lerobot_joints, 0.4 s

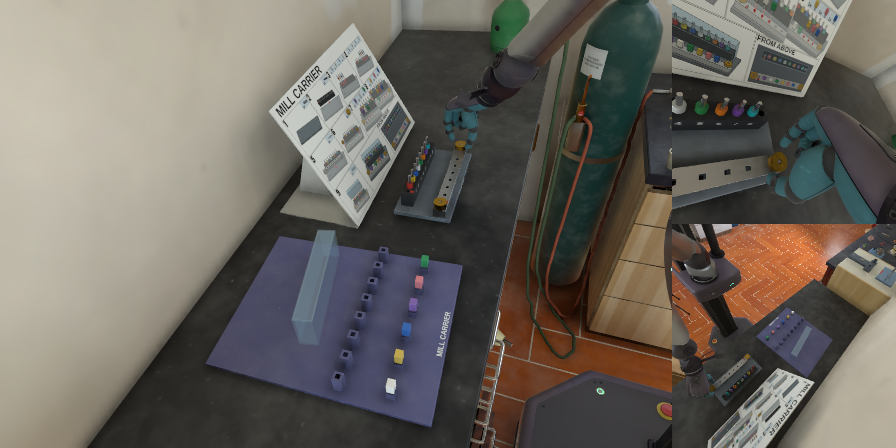R joints 42 45 8 101 39 -4 -45, 522 -316 61, 0 0 -100, 83 -55 0, 22, tips 15 21 124, 15 73 126, 6 43 74, -10 40 64, -22 39 57. Torso joints 748. Base. Camera 339 593 673, 38 -63 -68, -90 -41 -13
{"j1.pos": 42.5, "j2.pos": 45.2, "j3.pos": 7.6, "j4.pos": 100.7, "j5.pos": 38.7, "j6.pos": -3.5, "j7.pos": -44.5, "grip.pos": 23, "thumb_x.pos": 15.0, "thumb_y.pos": 20.8, "thumb_z.pos": 124.1, "index_x.pos": 15.4, "index_y.pos": 72.7, "index_z.pos": 125.6, "middle_x.pos": 5.8, "middle_y.pos": 43.0, "middle_z.pos": 73.7, "ring_x.pos": -9.7, "ring_y.pos": 39.8, "ring_z.pos": 64.4, "little_x.pos": -21.7, "little_y.pos": 39.4, "little_z.pos": 57.4, "t1.pos": 748.5, "forward.pos": 0.0, "left.pos": 0.0, "turn_left.pos": 0.0}

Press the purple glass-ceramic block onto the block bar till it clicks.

{"j1.pos": 38.4, "j2.pos": 42.4, "j3.pos": 4.2, "j4.pos": 102.0, "j5.pos": 40.5, "j6.pos": -1.8, "j7.pos": -43.4, "grip.pos": 23, "thumb_x.pos": 15.2, "thumb_y.pos": 20.9, "thumb_z.pos": 124.1, "index_x.pos": 15.3, "index_y.pos": 72.4, "index_z.pos": 125.6, "middle_x.pos": 5.7, "middle_y.pos": 43.2, "middle_z.pos": 74.0, "ring_x.pos": -9.7, "ring_y.pos": 39.8, "ring_z.pos": 66.4, "little_x.pos": -21.7, "little_y.pos": 39.4, "little_z.pos": 59.4, "t1.pos": 748.4, "forward.pos": -0.1, "left.pos": 0.0, "turn_left.pos": 0.0}
